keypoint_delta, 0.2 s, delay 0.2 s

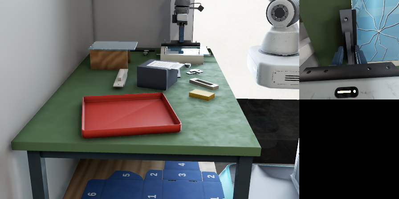R 152 329 1738, 1 100 0, -4 0 -100, 30. Base. Camera 402, 0 34 94, 100 0 0

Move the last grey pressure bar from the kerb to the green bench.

R500512500498500478500500524
